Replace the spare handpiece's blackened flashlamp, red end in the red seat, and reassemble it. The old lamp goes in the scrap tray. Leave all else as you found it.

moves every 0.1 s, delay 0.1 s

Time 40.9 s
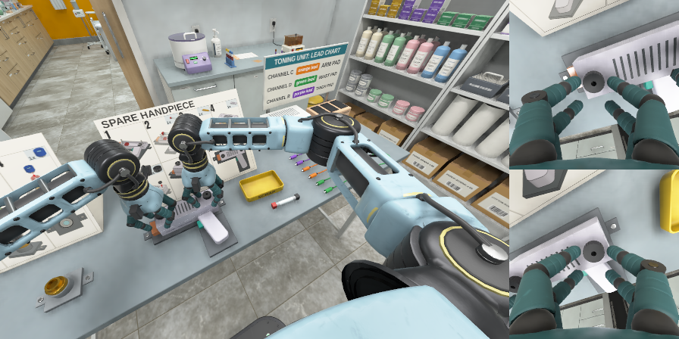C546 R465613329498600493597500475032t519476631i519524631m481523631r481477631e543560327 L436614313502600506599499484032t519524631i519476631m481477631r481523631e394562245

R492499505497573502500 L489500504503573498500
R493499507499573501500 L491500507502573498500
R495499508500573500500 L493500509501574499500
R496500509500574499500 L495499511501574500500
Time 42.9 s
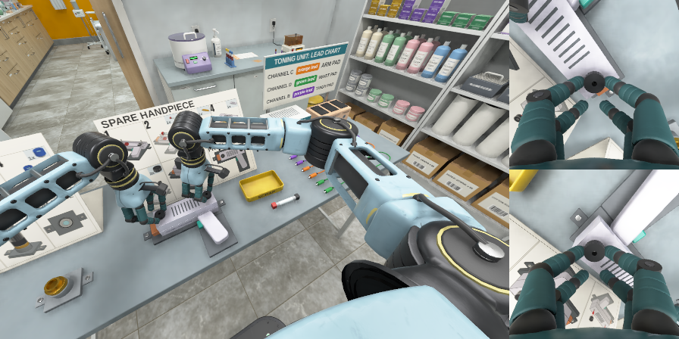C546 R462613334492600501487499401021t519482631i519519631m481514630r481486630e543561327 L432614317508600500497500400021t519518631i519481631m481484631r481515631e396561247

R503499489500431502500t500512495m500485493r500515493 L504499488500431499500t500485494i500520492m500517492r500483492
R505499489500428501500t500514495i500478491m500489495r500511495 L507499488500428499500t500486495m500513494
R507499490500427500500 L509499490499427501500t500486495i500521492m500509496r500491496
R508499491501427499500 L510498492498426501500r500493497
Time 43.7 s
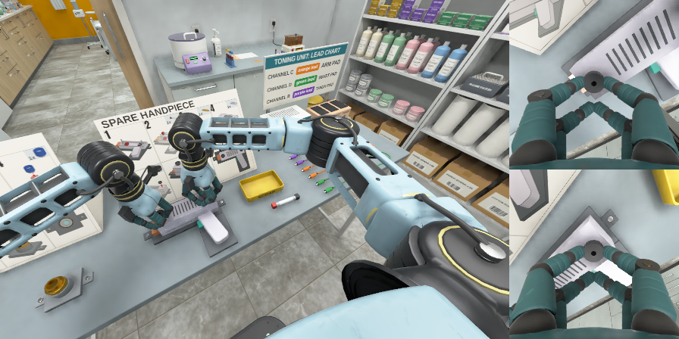C546 R466613329500600495600500497019t519482631i519517631m481506627r481494627e543560327 L437613312501600504600499507018t519517631i519482631m481494627r481506627e395562246

R512501502507427502500 L511498504494427498500
R511501504506427503500 L509498506494427496500
R510501506505427504500 L508498508495426495500
R508501508504427505500 L506498509497426495500
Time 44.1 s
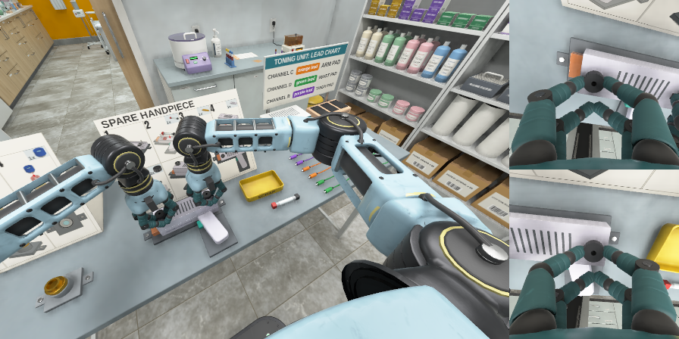C546 R470613331497600502560500580019t519482631i519517631m481506627r481494627e548559327 L441613315505600498552500586018t519517631i519482631m481494627r481506627e399564250

R506500510502426505500 L503498509498426496500
R504500511501426505500e513498500 L501499509500427496500
R501500511500426504500e505498500 L499499509500427497500
R498500511500427503500e498499500 L497499509501427499500
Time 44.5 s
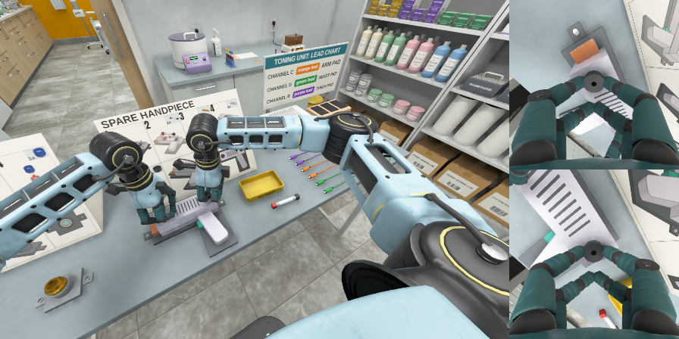C546 R471614335491600498478500598019t519482631i519517631m481506627r481494627e552559327 L441613318509600503469500595018t519517631i519483631m481494627r481506627e399566250

R496500510500427501500e489499500 L495499508500426500500
R494500509501428499500 L494499507499427501500
R492499506502433499500 L493500505498433501500
R493499504503443499500 L494500503498443502500
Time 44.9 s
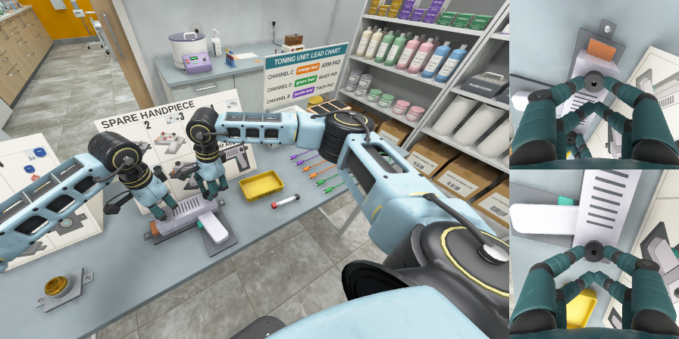C546 R469614337495600493419500558019t519483631i519517632m481506627r481494627e548558328 L439613321504600507413500550018t519517631i519482631m481494627r481506627e400567250

R495499502502462499500 L496500501498463501500
L498499500499481501500
L500499499
R501500499
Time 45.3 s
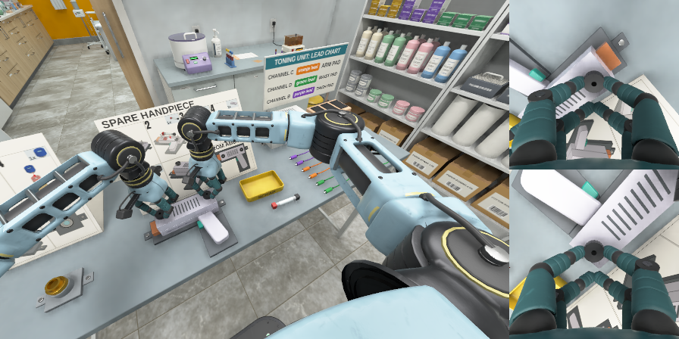C546 R468614338498600493404500529019t519483631i519517632m481506627r481494627e545558327 L438613322501600506402500519018t519517631i519482631m481494627r481506627e401567251

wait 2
R501500499500501500500t500507498i500489496m500496498r500504498 L501499499500501500500t500493497i500511496m500504498r500496498
R502500499500504500500t500499500i500500501m500499500r500499500 L502499499500504500500t500501500i500501500m500499500r500499500
R503500498499513501500t500498500i500502500m500502500r500498500 L503499498501513499500t500502500i500498500m500498500r500502500
R505500498499525501500t500496500i500504500m500504500r500496500 L504499497502525499500t500504500i500496500m500496500r500504500
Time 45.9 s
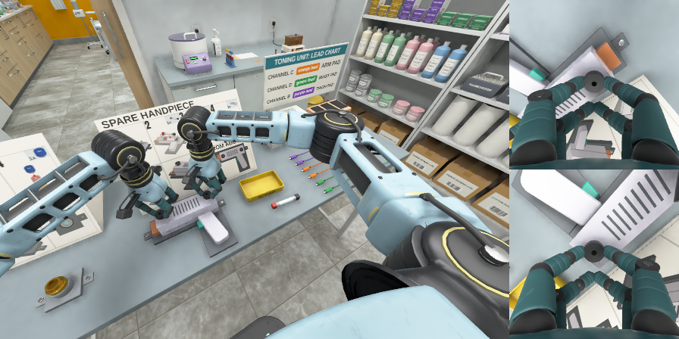C546 R468614338498600493405500531021t519482631i519519632m481506627r481493627e545558327 L438613322501600506402500522021t519519631i519482631m481493627r481507627e401567251

R507500495499543501500t500494500i500506499m500510502r500491502 L506499496502543499500t500506500i500493500m500490502r500511502
R509500493499558501500m500512503r500488503 L508499494502558499500t500506500m500488503r500512503
R509500490499568501500t500498500i500503499m500512503r500488503 L508499492502569499500t500502500i500497500m500488503r500512503
R507499488499572501500m500509502 L507499490501572499500r500508502
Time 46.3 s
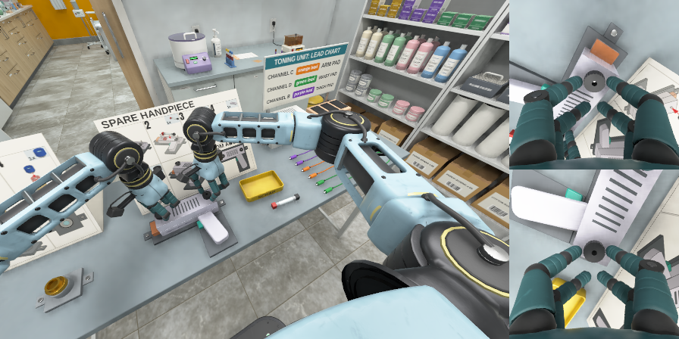C546 R470614336493600495440499580033t519476631i519524631m481517629r481482629e550559328 L440613320507600506433500574033t519525631i519476631m481482630r481518630e400566250

R504499487500573499500i500499500r500495501 L504499489500574500500m500495501r500505501
R501499487500574498500r500497501 L502500488500574501500m500497501r500503501
R498499487499574496500m500502501 L500500488500574503500
R496499487498574495500e484497500 L499500488501573504500
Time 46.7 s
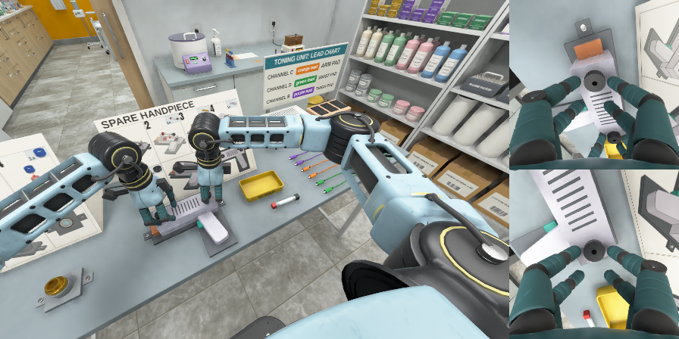C546 R471614333492600501511500599031t519476631i519524631m481522630r481478631e551559328 L441613317509600500501500600032t519524631i519476631m481478631r481522631e399565250

R494498489497574495500 L496500489503573505500m500499500r500501500
R492498490496574495500r500499500 L494500490504573505500
R490498493494574496500 L492500491505574505500
R489498495493574497500 L490501492506574504500
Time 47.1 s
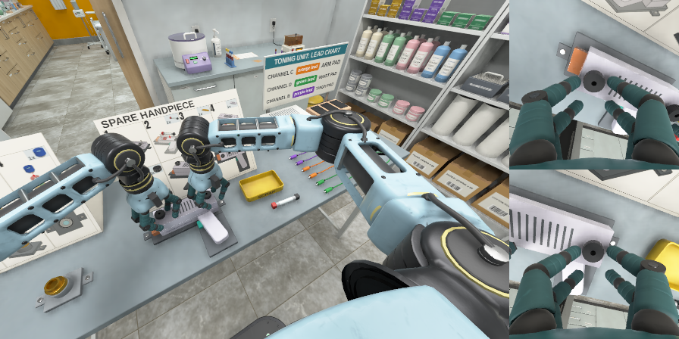C546 R469613330499600501582500557031t519476631i519523631m481523631r481477631e545558327 L440613314502600499576499565032t519524631i519476631m481477631r481523631e398563249

R489498498493573498500 L489501495507574502500
R490498500494573500500 L488501497506573500500
R490499502495573501500 L488500500506573499500
R491499504497574502500 L489500503504574499500
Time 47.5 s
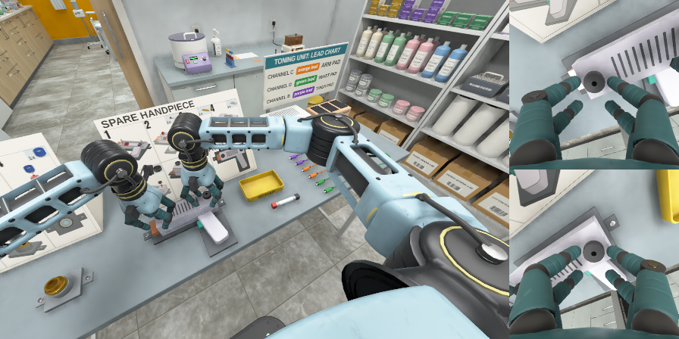C546 R465613329497600492594500465031t519476631i519523631m481523631r481476631e543560327 L436613313502600506596500474032t519524631i519476631m481477631r481523631e394562244

R493499506498574501500 L490500506503574498500
R494499508499574501500 L492500508502574499500
R496500509500573500500 L494499509501574499500
R497500509501572499500 L496499510500572501500
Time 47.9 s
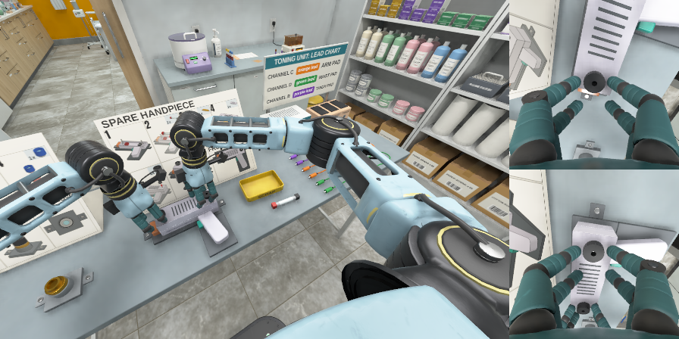C546 R462613332491600496534500406031t519476631i519523631m481523631r481476631e544561327 L433614315509600504543500410032t519524631i519476631m481477631r481523631e394561244

R500500508500566497500 L499499510500566502500
R501500507500557497500 L501499509500557503500
R501500505500538498500 L502499505500538502500
R501499502 L501499502
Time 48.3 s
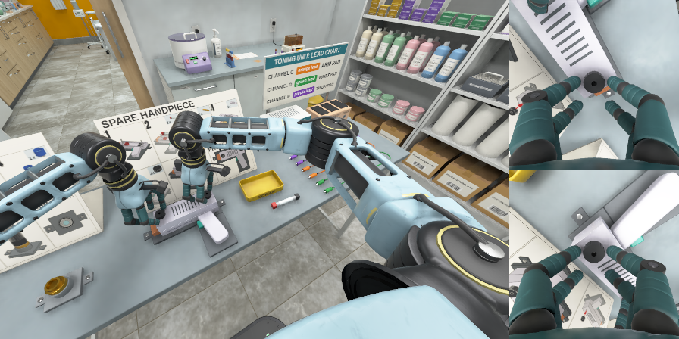C546 R462613335493600502471500404031t519476631i519523631m481523631r481476631e542561327 L432613318507600498480500402032t519524631i519476631m481477631r481523631e397560249

hold
R501499499500501500500 L500499499501501500500
hold
hold
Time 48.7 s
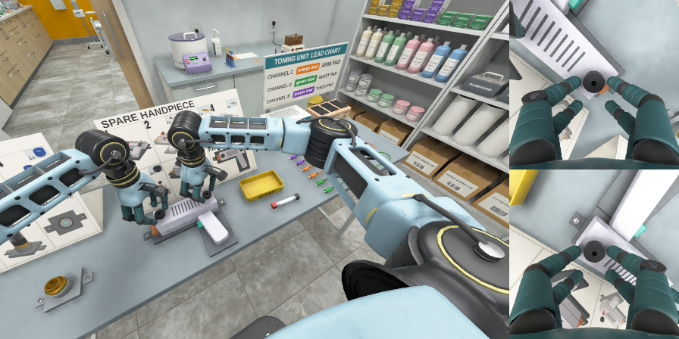C546 R462613335494600502461500408031t519476631i519523631m481523631r481476631e542561327 L432613318507600498470500404032t519524631i519476631m481477631r481523631e398560249

L501500499500500500500
Rt500505500i500494500m500495500r500510500 Lt500495500i500506500m500505500r500495500
R500499498500499500500 L501500499500499500500
Rm500495500r500505500 L500499499500498500500t500495500i500506500
R500499498500498500500t500505500i500494500m500495500r500504500 L500499499500497500500t500494500i500506500m500505500r500495500
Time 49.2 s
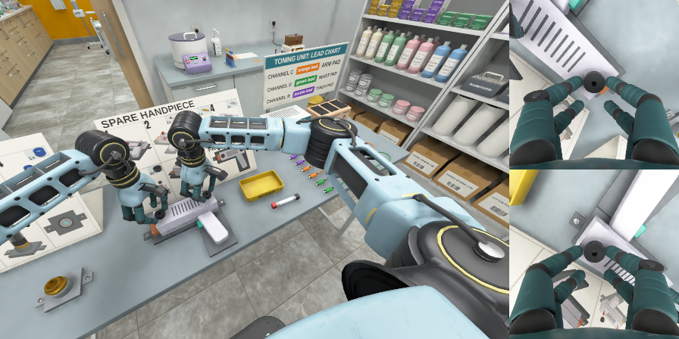C546 R462613335494600502462500408023t519480631i519520631m481520631r481484631e542561327 L432613318507600498471500404024t519520631i519480631m481480631r481520631e398560249

R500499498500492501500t500501500i500498500m500499500r500501500 L500499498500492500500t500499500i500505500m500505500r500495500
R499499496500481501500t500505498i500491497m500492497r500508497 L500499496500482499500i500501499
R500499494500465502500t500510496i500484493m500486494r500515494 L500500493500466498500t500494498i500509497m500505498r500494498
R500499491500448503500t499513495i500479491m500482492r500518492 L500500490500449498500t500488496i500516494m500511495r500489495
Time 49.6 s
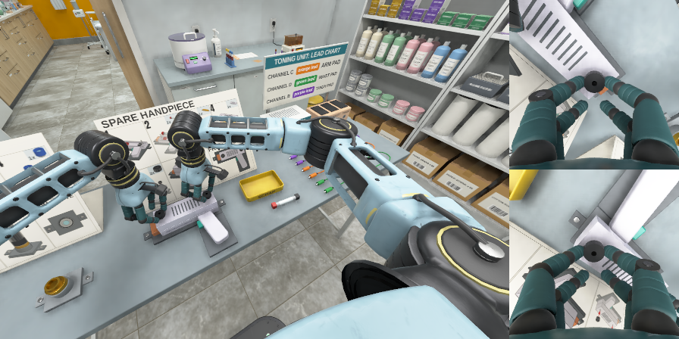C546 R462613335493600501474499403020t519482631i519518632m481515630r481488630e542561327 L432613318507600499483500401022t519519632i519481632m481485631r481515631e396560248

R502499489500436503500m500487494 L502500488500436498500t500485494i500521491m500516492r500484492
R504499489500430502500t499513495i500479491m500491496 L504499487500429499500
R505499490500427501500 L507499488500427500500t500485494i500522491m500509496r500491496
R507499490501427499500t500513495 L509499490499426501500
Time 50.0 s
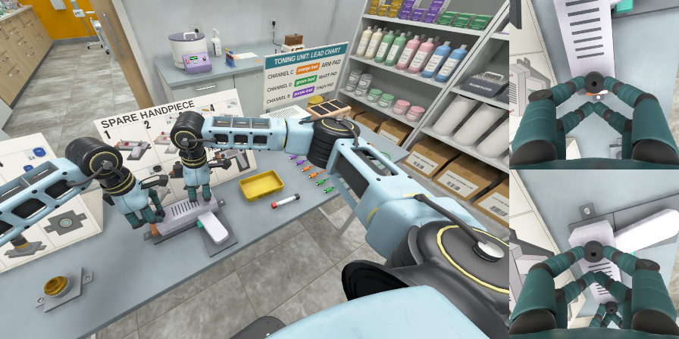C546 R463613331491600495545499410019t518482630i519517631m481507627r481495627e544561327 L433614315508600505553500415018t518517631i519483631m481494627r481506627e393561243

R508499492502426499500 L511498493497426501500t500486495
R510500493504426498500 L512498495495426501500
R511500495505426499500 L513498498494426501500
R512500497506427500500 L513498500494426500500
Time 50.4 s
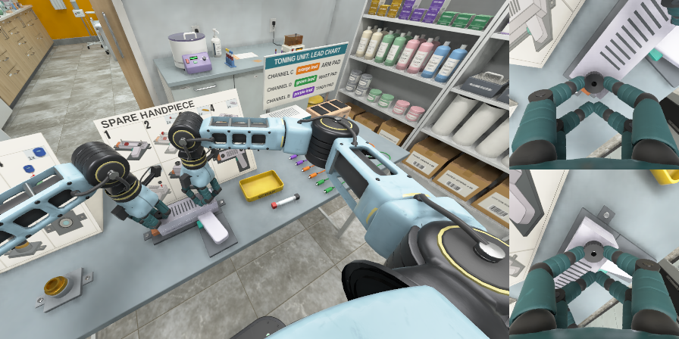C546 R465613329498600493597500475019t519482630i519517631m481507627r481495627e543560327 L436613312501600505599499485018t518517631i519483631m481494627r481506627e395562246

R512500500506427501500 L512498503494427499500
R511500502507427503500e513493502 L510498505494427497500
R510500505506426504500 L509498507495427495500
R509500507505426505500 L507498508496426495500
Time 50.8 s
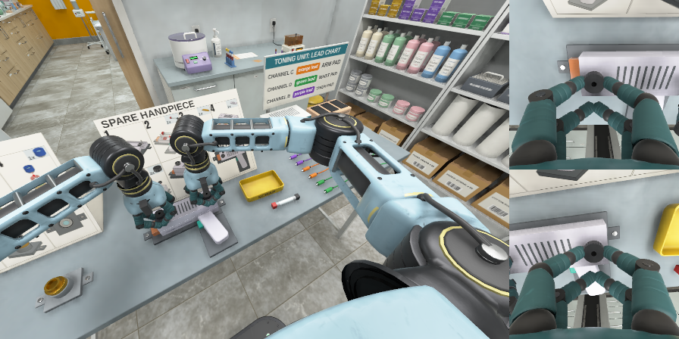C546 R469613330500600501582500557018t519483630i519517631m481507627r481495627e547558327 L440613314501600498576500565018t518517631i519482631m481494627r481506627e399563250

R507500509503426505500 L505498509498426495500
R505500510502427505500 L502498509499427496500
R503500511501427504500 L500499509500427497500
R500499511500426503500 L498499509501427498500
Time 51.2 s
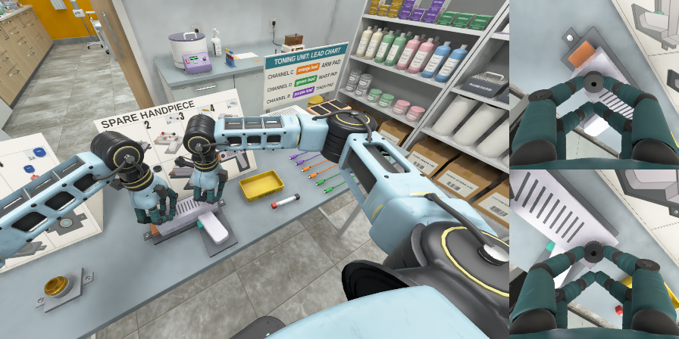C546 R471614333493600501511500599018t518483630i519517631m481507627r481495627e552558327 L441613317508600500501500600018t518517631i519482632m481494627r481506627e400565250

R497499510500426501500 L496499508500426499500
R494499509500426500500 L494499508500426500500
R493499507501430499500 L493500506499430501500
R492499505502437499500 L493500504498437502500
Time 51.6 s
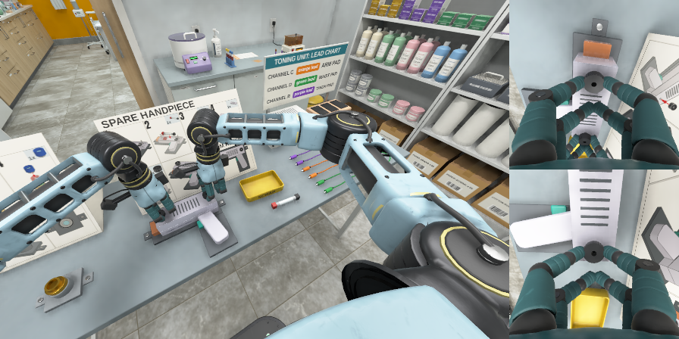C546 R470614337494600494432500573018t518483630i519517631m481507627r481495627e548558327 L440613320506600507425500566018t518517631i519482632m481494627r481506627e400567250

R494499503502452499500 L495500502498453502500
R497499501502472500500 L497500501498472501500
R499499500501488500500
hold
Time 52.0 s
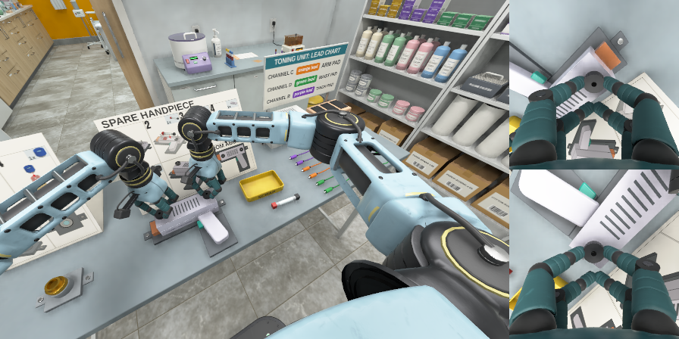C546 R468614338498600494404500529019t518483630i519517631m481507627r481495627e545558327 L438613322501600506402500520018t518517631i519482632m481494627r481506627e401567251

hold
hold
R501499499499502500500t500509497i499484494m500493497r500507497 L501499499501501500500t500490496i500517493m500506497r500494497
R502499499499504500500t500503499i500495498m500498499r500502499 L502499499501504500500t500496499i500506498m500502499r500498499
R503499499498513500500t500499500i500501500m500501500r500499500 L503499499502513500500t500501500i500499500m500499500r500501500
